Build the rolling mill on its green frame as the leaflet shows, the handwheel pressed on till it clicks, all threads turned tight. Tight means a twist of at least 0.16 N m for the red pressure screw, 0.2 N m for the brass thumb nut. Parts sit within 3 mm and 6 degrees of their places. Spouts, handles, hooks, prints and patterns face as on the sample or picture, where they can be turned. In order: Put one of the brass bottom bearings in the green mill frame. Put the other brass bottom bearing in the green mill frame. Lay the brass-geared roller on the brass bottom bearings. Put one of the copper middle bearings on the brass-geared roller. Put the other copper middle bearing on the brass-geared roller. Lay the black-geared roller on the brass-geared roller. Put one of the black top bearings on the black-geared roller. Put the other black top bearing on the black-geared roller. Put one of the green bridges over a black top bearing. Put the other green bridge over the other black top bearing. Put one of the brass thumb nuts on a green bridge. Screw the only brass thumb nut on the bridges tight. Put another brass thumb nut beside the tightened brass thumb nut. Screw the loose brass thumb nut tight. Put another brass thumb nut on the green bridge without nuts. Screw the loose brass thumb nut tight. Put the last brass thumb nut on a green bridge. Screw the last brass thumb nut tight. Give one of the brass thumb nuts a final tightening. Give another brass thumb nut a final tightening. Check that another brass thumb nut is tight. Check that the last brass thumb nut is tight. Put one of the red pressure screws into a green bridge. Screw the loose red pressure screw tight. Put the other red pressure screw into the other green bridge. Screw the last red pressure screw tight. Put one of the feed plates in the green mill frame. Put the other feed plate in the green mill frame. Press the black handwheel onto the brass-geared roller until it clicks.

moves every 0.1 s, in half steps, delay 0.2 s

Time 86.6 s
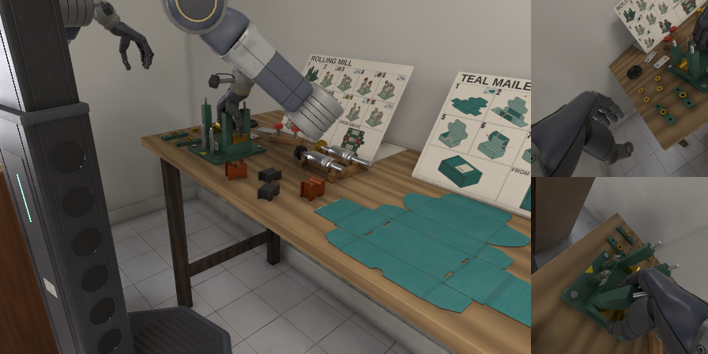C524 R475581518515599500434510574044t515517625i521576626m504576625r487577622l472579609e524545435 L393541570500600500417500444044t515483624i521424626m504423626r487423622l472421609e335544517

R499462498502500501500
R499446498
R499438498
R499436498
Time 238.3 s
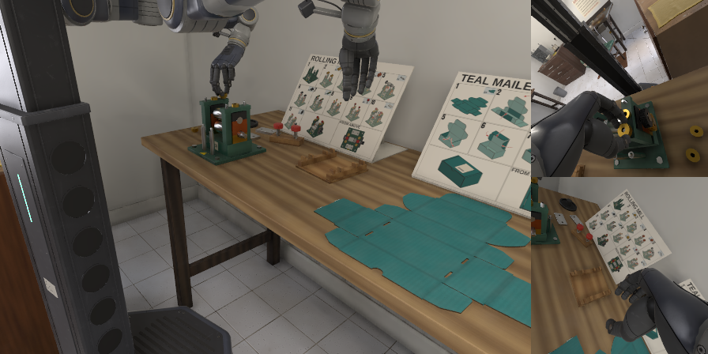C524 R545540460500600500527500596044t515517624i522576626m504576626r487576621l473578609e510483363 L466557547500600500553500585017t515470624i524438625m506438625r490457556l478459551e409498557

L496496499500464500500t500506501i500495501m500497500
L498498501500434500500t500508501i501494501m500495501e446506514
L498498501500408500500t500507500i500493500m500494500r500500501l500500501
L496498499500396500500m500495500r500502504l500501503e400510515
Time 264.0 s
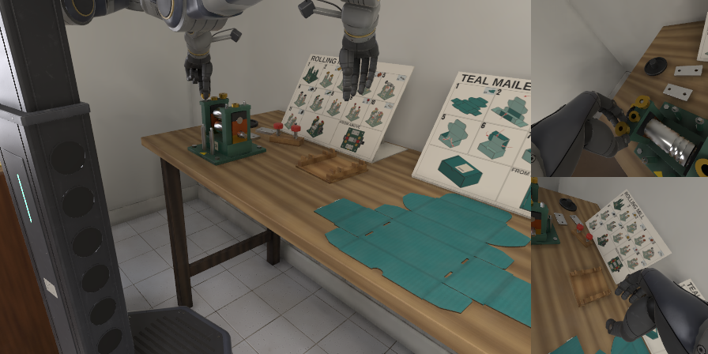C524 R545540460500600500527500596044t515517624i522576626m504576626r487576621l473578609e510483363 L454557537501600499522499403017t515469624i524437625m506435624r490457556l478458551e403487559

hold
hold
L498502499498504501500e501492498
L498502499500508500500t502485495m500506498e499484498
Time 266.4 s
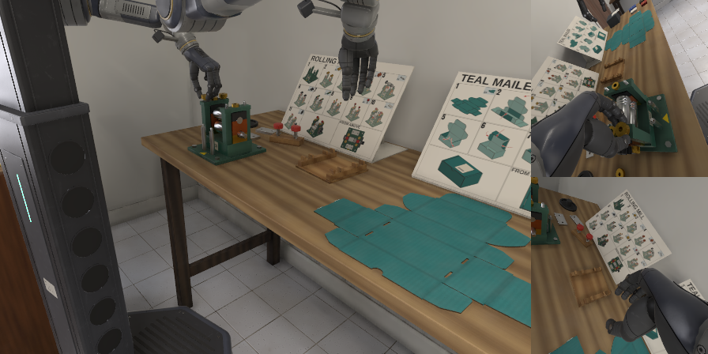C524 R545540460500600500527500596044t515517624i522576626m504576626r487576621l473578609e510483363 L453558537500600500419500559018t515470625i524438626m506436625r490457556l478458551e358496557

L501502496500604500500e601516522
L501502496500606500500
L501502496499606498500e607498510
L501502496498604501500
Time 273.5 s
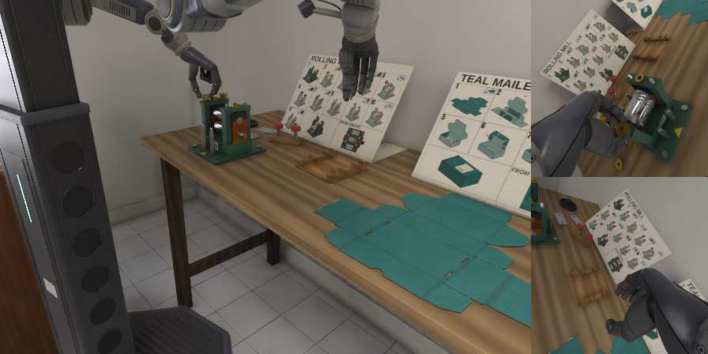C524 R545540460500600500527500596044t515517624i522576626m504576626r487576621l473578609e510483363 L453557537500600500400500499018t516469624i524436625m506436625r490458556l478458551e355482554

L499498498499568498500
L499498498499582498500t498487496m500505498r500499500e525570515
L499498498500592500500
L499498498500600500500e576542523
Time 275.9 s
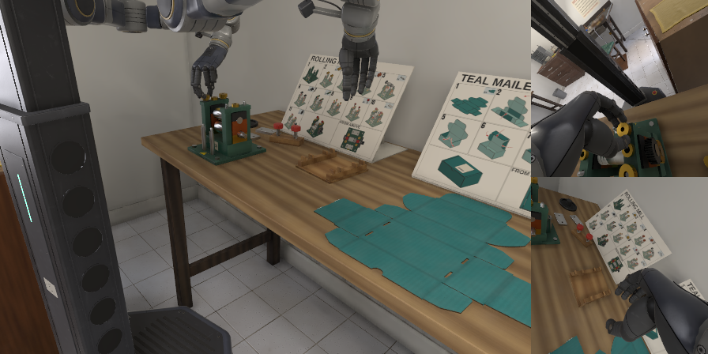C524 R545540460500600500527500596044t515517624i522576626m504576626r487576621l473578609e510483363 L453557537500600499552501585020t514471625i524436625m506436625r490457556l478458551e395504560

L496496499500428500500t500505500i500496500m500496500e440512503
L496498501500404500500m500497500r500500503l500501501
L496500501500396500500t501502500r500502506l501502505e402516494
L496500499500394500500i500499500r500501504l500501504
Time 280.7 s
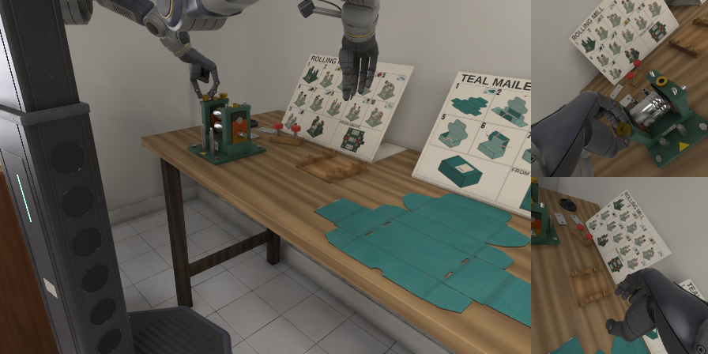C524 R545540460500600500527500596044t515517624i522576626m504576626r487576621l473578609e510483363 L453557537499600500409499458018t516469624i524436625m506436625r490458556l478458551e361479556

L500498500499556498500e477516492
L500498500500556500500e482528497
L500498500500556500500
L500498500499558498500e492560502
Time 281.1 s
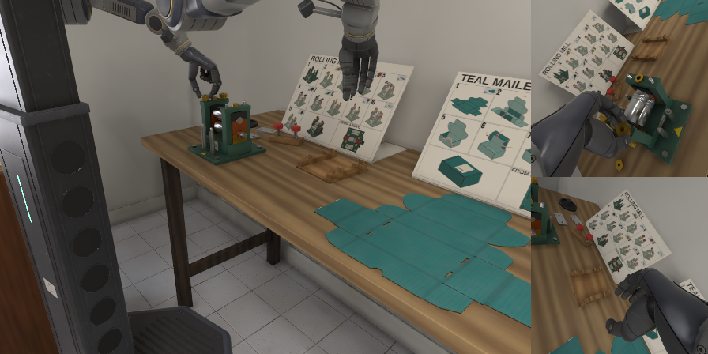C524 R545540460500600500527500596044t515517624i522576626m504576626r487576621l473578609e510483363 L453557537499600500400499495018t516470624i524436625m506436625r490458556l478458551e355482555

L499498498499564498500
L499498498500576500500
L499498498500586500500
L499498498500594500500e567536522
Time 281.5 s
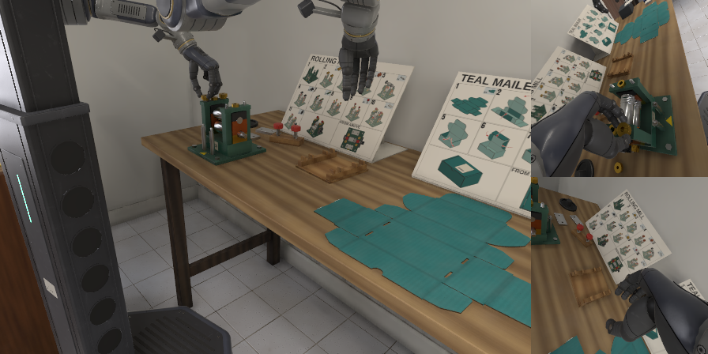C524 R545540460500600500527500596044t515517624i522576626m504576626r487576621l473578609e510483363 L453557538500600500408500540018t516470624i524436625m506436625r490458556l478458551e353493555

L499498498500600500500
L499498496500604500500t499486496r499499500e601508522
L499498496501606502500
L499498496502606501500e607492510
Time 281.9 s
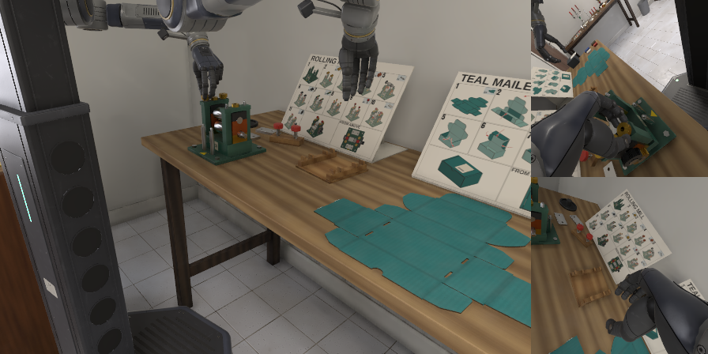C524 R545540460500600500527500596044t515517624i522576626m504576626r487576621l473578609e510483363 L453557538501600499466501594018t516470624i524436625m506437625r490458556l478458551e371503560

L497498497501604502500
L497498497501590502500e587484497
L497498497501572502500e565474495
L497496497502542501500
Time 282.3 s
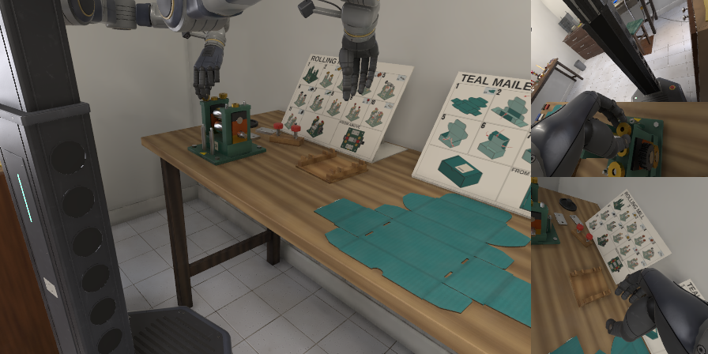C524 R545540460500600500527500596044t515517624i522576626m504576626r487576621l473578609e510483363 L453557537501600499538501593018t516470624i524437625m506437625r490457556l478458551e392501561

L497496497502516501500
hold
hold
hold
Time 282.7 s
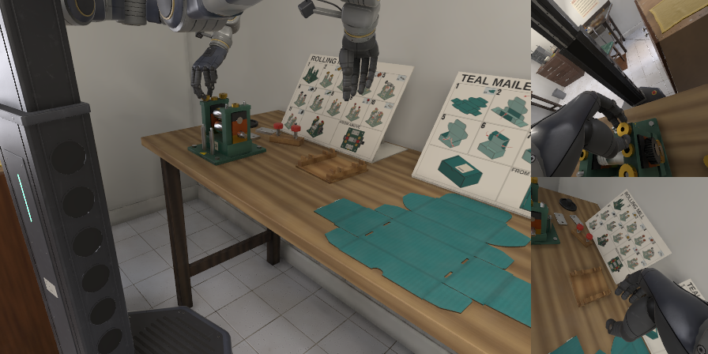C524 R545540460500600500527500596044t515517624i522576626m504576626r487576621l473578609e510483363 L453557537501600499554500584018t516470624i524437625m506437625r490457556l478458551e396498560

Le504514499
Le501530498
Lt499490498i499505499m500503499e499536496
L497492497501496502500t500498500i500501500m500501500
L497488497502488501500t500501500i500499500m500499500
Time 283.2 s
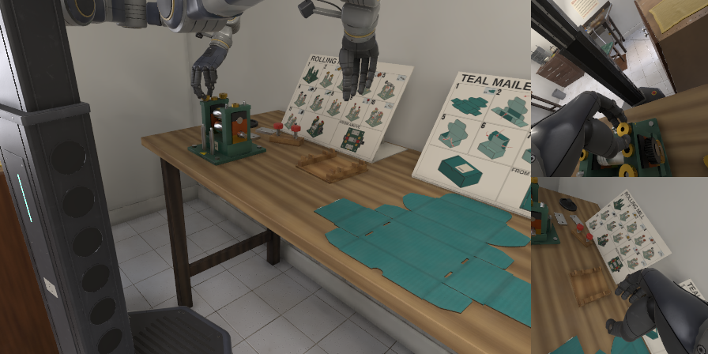C524 R545540460500600500527500596044t515517624i522576626m504576626r487576621l473578609e510483363 L453557537500600499554500584018t516470624i524437625m506437625r490457556l478458551e396503560

L498490499502476501500t500502500i500497500m500497500
L496494499500460500500t500503500i500496500m500495500
L496498499500430500500t500505500i500495500m500495500r500501502l500501502e438510504
L496498501502404499500r501503504
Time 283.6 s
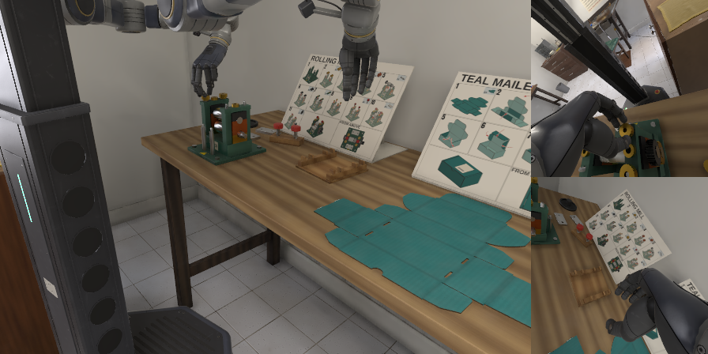C524 R545540460500600500527500596044t515517624i522576626m504576626r487576621l473578609e510483363 L454556537500600500542500591022t516472625i524435625m506435625r490457556l478458551e392505560

L496498501500394500500r500502506l501502505e402516494
L496498499500394500500i499499500r500501504l501501503
L496500499500394500500l501502503e400506480
L498500499499396498500r500500502l501502503
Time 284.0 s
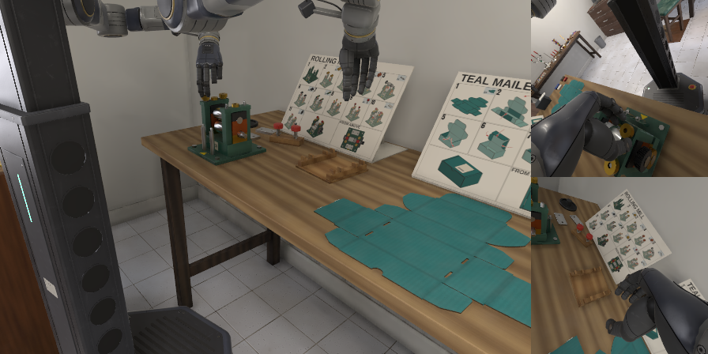C524 R545540460500600500527500596044t515517624i522576626m504576626r487576621l473578609e510483363 L453555537500600500473500596030t515476625i524431625m506431625r490460561l478460555e371508559

L498500499499400498500m501499500r500500502e422484475
L498500499500404500500r500500502l500500502
L498498499500412500500r500500502
L499498498499422498500l500499501
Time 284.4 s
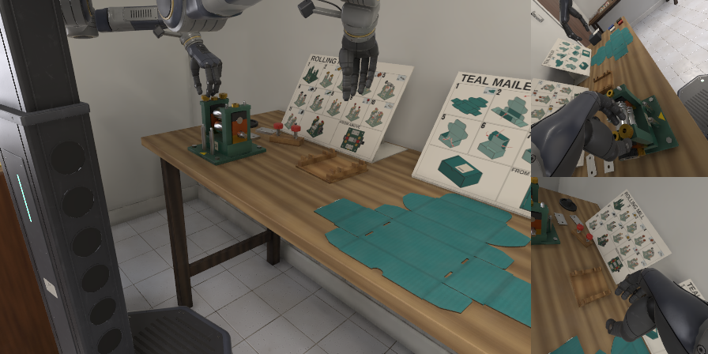C524 R545540460500600500527500596044t515517624i522576626m504576626r487576621l473578609e510483363 L453556537500600500413500550031t515476625i523430625m506430625r490460564l479462558e354505555

L499500498500426500500e493490498
L499500498500426500500
L499500498500424500500
L499498498500420500500
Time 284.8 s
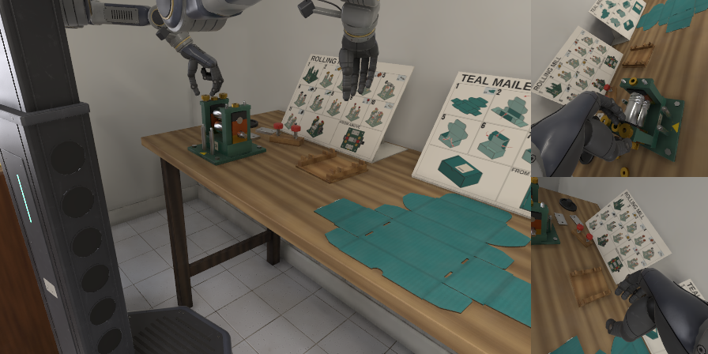C524 R545540460500600500527500596044t515517624i522576626m504576626r487576621l473578609e510483363 L453556537499600500400499493031t515476625i523430625m507430625r490460566l479461559e351501554

L500498500500410500500
L501498502500402500500e603528530
L501498502502398499500
L498498501502394501500e643504518
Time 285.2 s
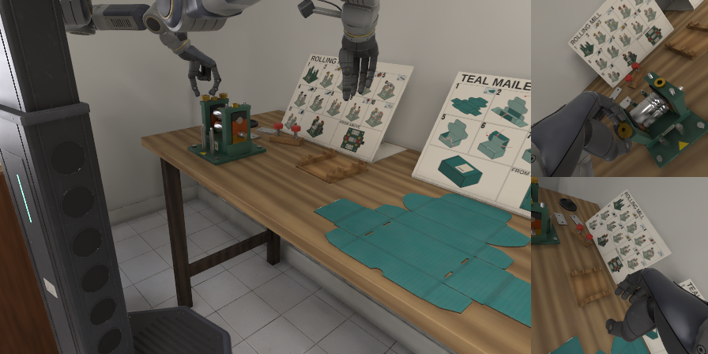C524 R545540460500600500527500596044t515517624i522576626m504576626r487576621l473578609e510483363 L453556537500600499424499435031t515476625i523430625m507430625r490460566l479461559e366508558

L498500499501392502500e645464509
L498500499501400502500e623440501
L498506499501424502500e582454496
L498510501501452502500e550472493
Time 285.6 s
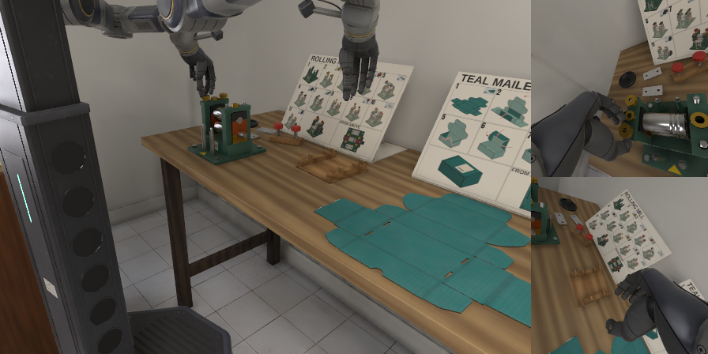C524 R545540460500600500527500596044t515517624i522576626m504576626r487576621l473578609e510483363 L453556537501600499492500400031t515476625i523430625m507430625r490460566l479461559e394503560

L496506501501478502500
hold
L496500499
hold
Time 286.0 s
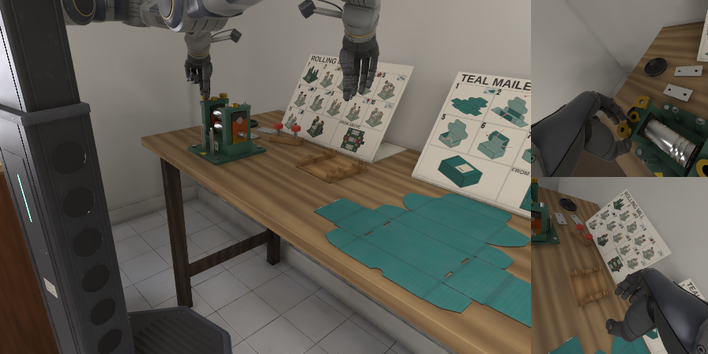C524 R545540460500600500527500596044t515517624i522576626m504576626r487576621l473578609e510483363 L453557537500600500523500403031t515476625i523430625m507430625r490460566l479461559e401499559

hold
Lt500499500i500501500
Lt500494500i500505500m500505500
hold
Lt499495500i500505500m500505500
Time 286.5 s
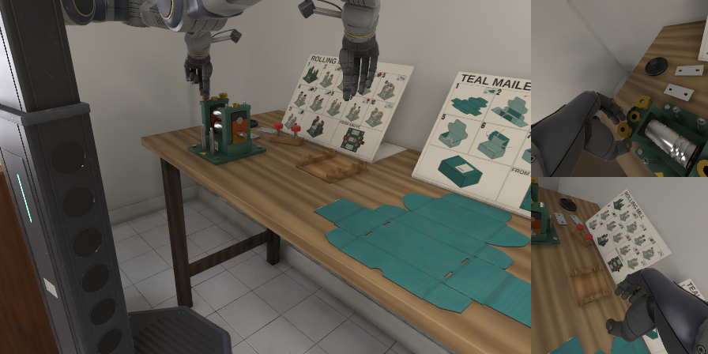C524 R545540460500600500527500596044t515517624i522576626m504576626r487576621l473578609e510483363 L453557537500600500522500403028t516475625i523432625m507431625r490460566l479461559e401499559

Li500505500m500505500
Lt500501500i500501500m500505500
Lt500496498i500502499m499501499
Lt501489497i499504498m499502498r500499498l500500499
Lt501486496i499506498m499504498r500500497l501500497
L498498499500502500500r500500497
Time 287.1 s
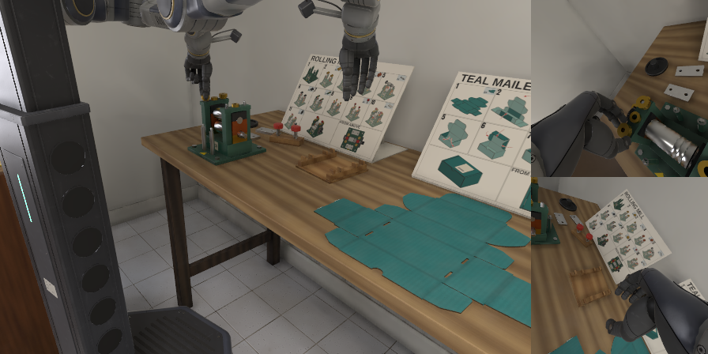C524 R545540460500600500527500596044t515517624i522576626m504576626r487576621l473578609e510483363 L453557537500600500522500403021t515472625i524436626m507436626r490460566l479461559e401499559

L498498501500506500500m500505498r500500497l501499497e495484504
L498500501499516498500i499507498r500500497e490468503
L498500501500528500500t501488497r500500497l500500498e483452505
L498498501500552500500t501487496m500505498r500500497l500500498e464434504
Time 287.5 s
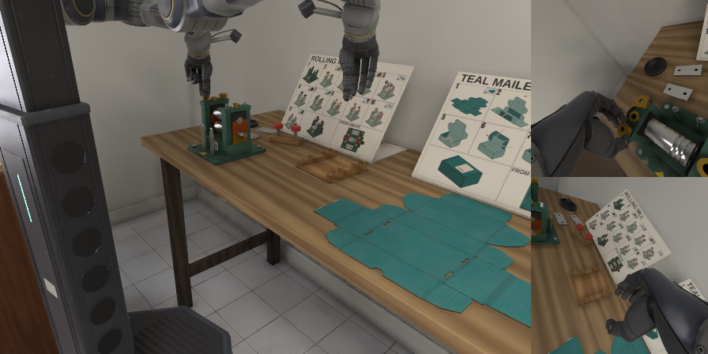C524 R545540460500600500527500596044t515517624i522576626m504576626r487576621l473578609e510483363 L453557537500600500519500402018t515470624i524436625m506436625r490460562l479460556e400496560

L498500501499580498500l500500498
L498500501499598498500r500499498l500499498
L498498501500602500500r500499498l500499498e374472498
L498498501500598500500e382468483
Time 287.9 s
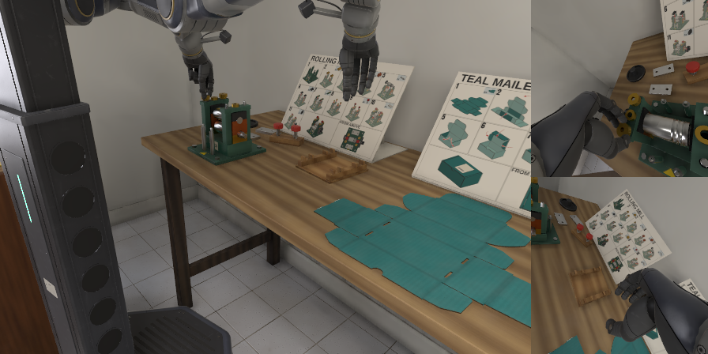C524 R545540460500600500527500596044t515517624i522576626m504576626r487576621l473578609e510483363 L453557537500600499472499404018t515470624i524437625m506437624r490460558l479460553e385486561

L498500499499590498500
L498500499499582498500r499499499l500499499e411482474
L498500499499570498500e434498480
L499500498499560498500e452514487
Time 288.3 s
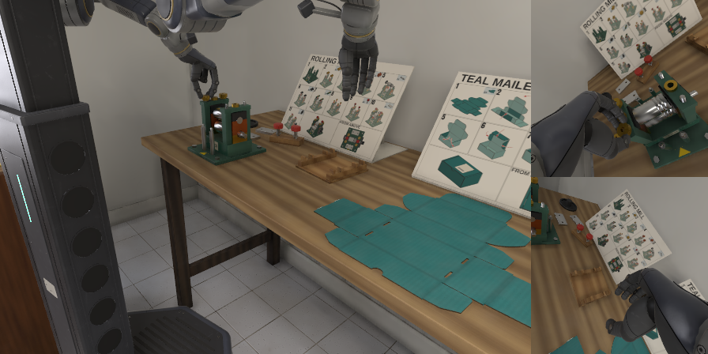C524 R545540460500600500527500596044t515517624i522576626m504576626r487576621l473578609e510483363 L453557537499600500416499446018t516469624i524436625m506437624r490459557l478459551e363480557

L499500498499558498500t499487496r500498499e472508490
L500498500499558498500e475516493
L500498500500556500500e483532499
L500500500500556500500e490550503
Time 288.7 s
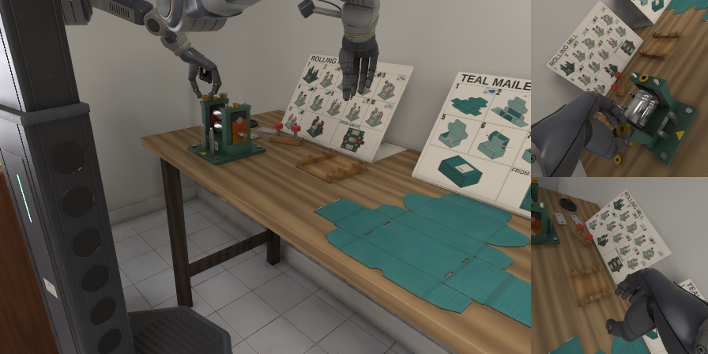C524 R545540460500600500527500596044t515517624i522576626m504576626r487576621l473578609e510483363 L453557537500600500401500490018t515469624i524436625m506436624r490457556l478458551e355482554

L500500500500558500500
L499498498499566498500
L499498498502578499500
L499500498502590499500
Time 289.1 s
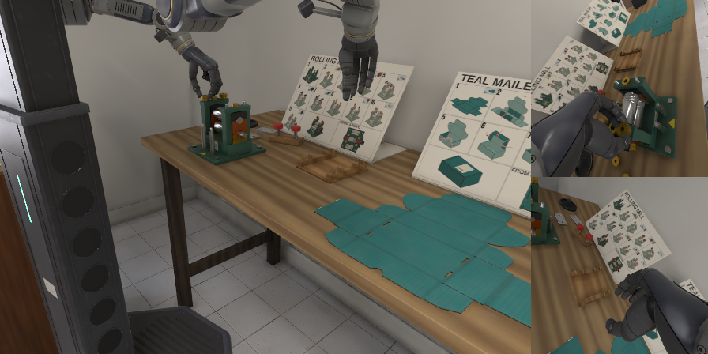C524 R545540460500600500527500596044t515517624i522576626m504576626r487576621l473578609e510483363 L453557537500600500405500532018t515470624i524437625m506437624r490457555l478458551e354494555

L499500498500598500500e576532523
L499498498500602500500
L499498496501606502500e600506520
L499500496501606502500
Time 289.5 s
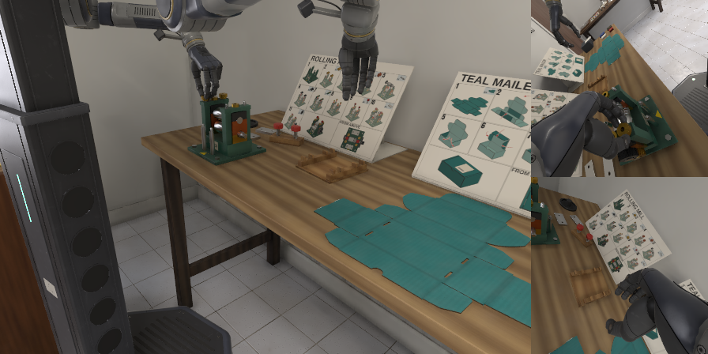C524 R545540460500600500527500596044t515517624i522576626m504576626r487576621l473578609e510483363 L453557538501600500446501584018t515469624i524436625m506437624r490457555l478458551e368502559

L499498496501606502500e609488507
L499498496502600501500
L499498496502584501500e578486496
L497498497501560502500e559476495
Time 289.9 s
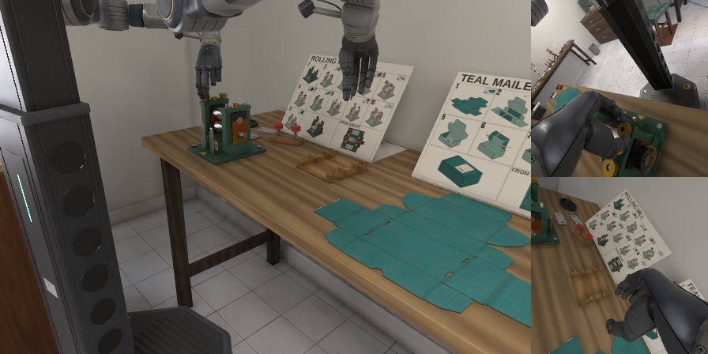C524 R545540460500600500527500596044t515517624i522576626m504576626r487576621l473578609e510483363 L453557538501600499521500598018t515469624i524436625m506437624r490457555l478458551e389501561

L497498497501530502500
hold
hold
L497494497502498501500t499492498i499504499m500503499
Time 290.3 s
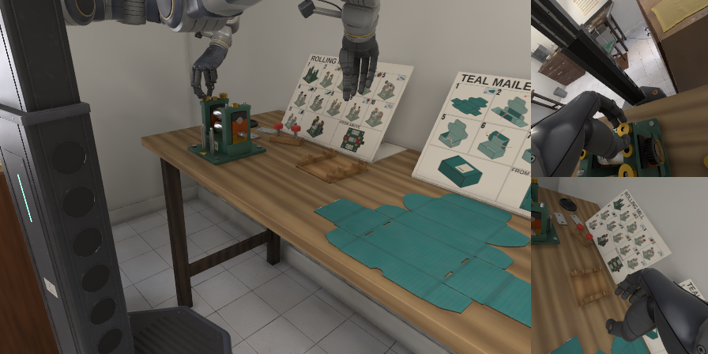C524 R545540460500600500527500596044t515517624i522576626m504576626r487576621l473578609e510483363 L454557537501600499554500584018t516470624i524436625m506437624r490457555l478458551e396498560

L497490497502492501500t500499500i500501500m500501500
L497488497501480502500t500501500i500499500m500499500
L496492499501464502500t501504500i500497500m500496500e474498504
L496498499502436499500t500506500i500494500m500494500r500501501l500501501e443504504
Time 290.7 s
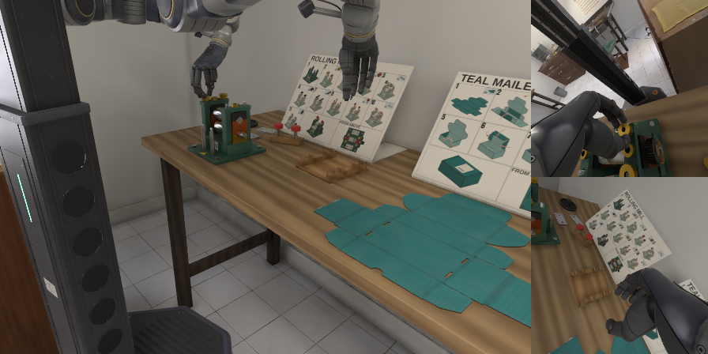C524 R545540460500600500527500596044t515517624i522576626m504576626r487576621l473578609e510483363 L454556537501600499551500586016t515469624i524437625m506438624r490457555l478458551e396497561

L496500501502408499500t500505500r500501502e413508503
L496498501500396500500i500497500m500496501r500502506l501502505
L496498499500394500500t500502501r500501504l501501504e395502490
L496500499500394500500r500501506l501501506e397492483
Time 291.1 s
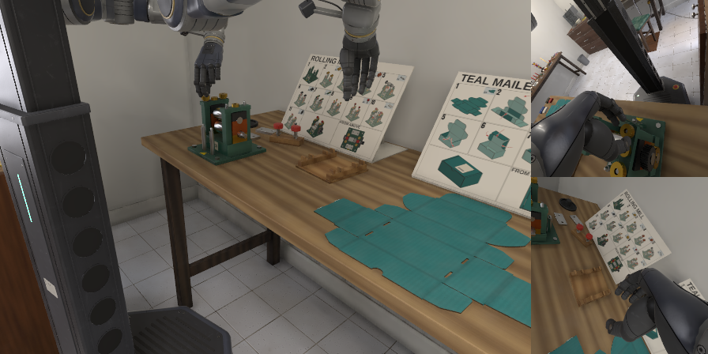C524 R545540460500600500527500596044t515517624i522576626m504576626r487576621l473578609e510483363 L454556537500600500497500600028t515475624i524431625m506432624r490458557l478459552e378499561

L498500499500394500500i500499500r500501505e406480478
L498498499499400498500r500501504l500501503e420462476
L498500499499406498500r500500502
L498500499500418500500r500500501l500500501e474426483
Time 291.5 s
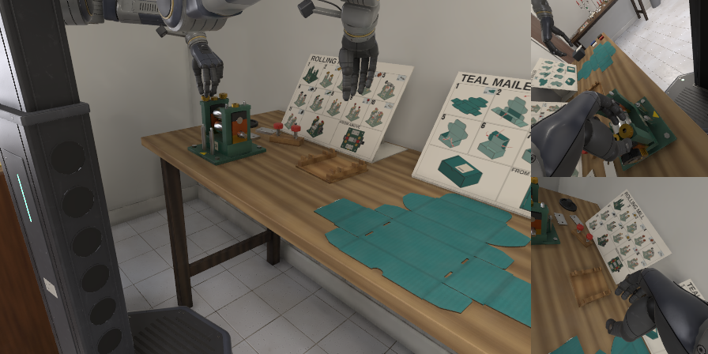C524 R545540460500600500527500596044t515517624i522576626m504576626r487576621l473578609e510482363 L453556537499600500426499567031t515476625i524430625m506430625r490460564l479461558e358494557

L499500498500432500500e492428488
L499498498500438500500e498460492
L499498498499440498500e493500498
L498500499499438498500e501524504
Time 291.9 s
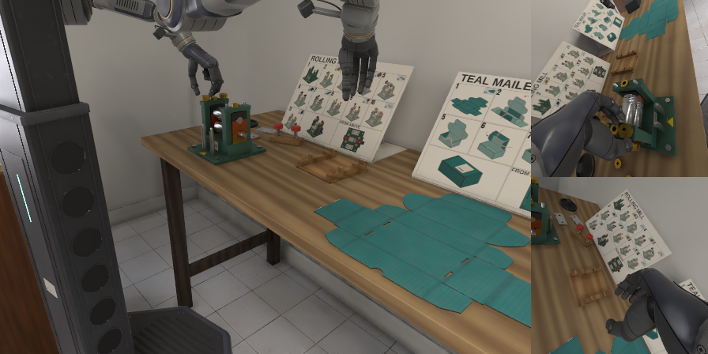C524 R545540460500600500527500596044t515517624i522576626m504576626r487576621l473578609e510483363 L453556537499600500402499521031t515476625i524430625m506430625r490460566l478461559e355482555

L498500499500434500500
L500498500500430500500
L502498501502420499500
L501498502502410499500e590540528
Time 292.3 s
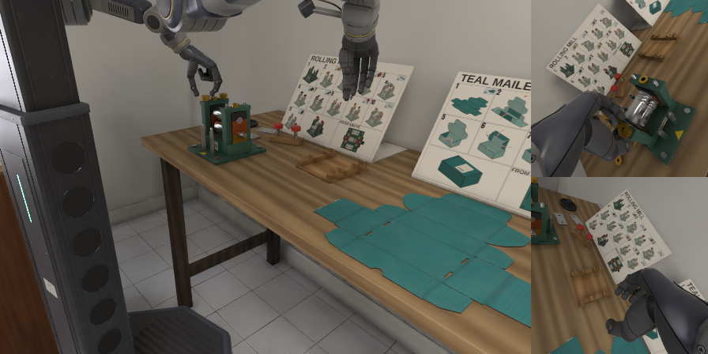C524 R545540460500600500527500596044t515517624i522576626m504576626r487576621l473578609e510483363 L453556537499600499403499475031t515476625i524430625m506430625r490460566l478461560e355485555

L501498502500400500500
L500498500500396500500e637532520
L499498498501394502500e642510508
L497502497501394502500e636468493
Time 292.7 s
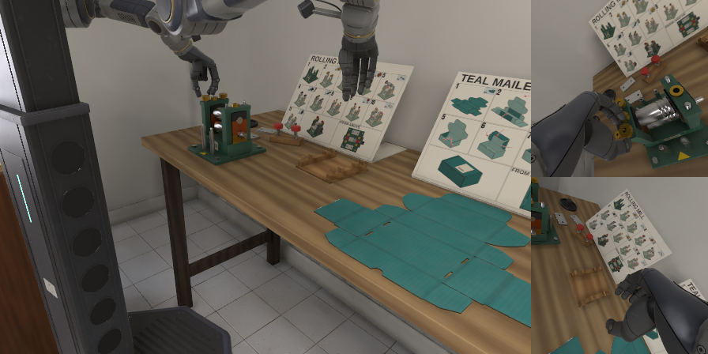C524 R545540460500600500527500596044t515517624i522576626m504576626r487576621l473578609e510483363 L453556537501600499448499415031t515476625i524430625m506430625r490460566l478461560e379495561

L498506499501414502500e602450486
L498508499501442502500e563466488
L496508499501468502500e533484492
hold
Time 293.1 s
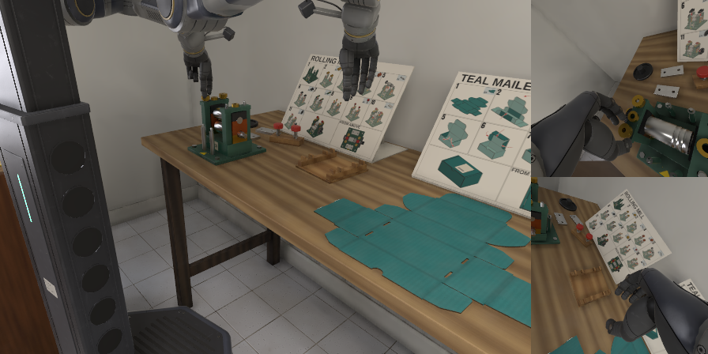C524 R545540460500600500527500596044t515517624i522576626m504576626r487576621l473578609e510483363 L454556537501600500513500401031t515476625i524430625m506430625r490460566l478461560e401489559

hold
hold
Lt500497499i500501500m500501500
Lt500494499i500504500m500505500
